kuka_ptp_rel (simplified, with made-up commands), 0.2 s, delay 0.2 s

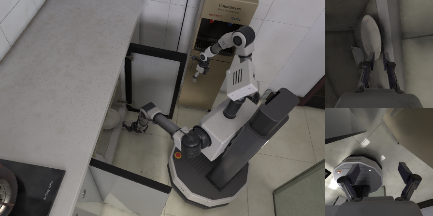R joints 155 -1 126 1 -29 0, 437 -247 548, 0 0 -100, 0 -100 0, 96. L joints 74 -4 67 25 49 -95, 665 263 137, 78 25 -57, -54 -18 -82, 22. Torso joints 190. Camera -174 810 1832, 37 -44 -82, -66 -74 10

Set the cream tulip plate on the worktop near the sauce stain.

R: PTP_REL {A1 -0.03, A2 0.03, A3 0.10, A4 -0.06, A5 0.13, A6 0.04}
L: PTP_REL {A1 -0.19, A2 -0.01, A3 -0.31, A4 0.06, A5 -0.11, A6 -0.09}
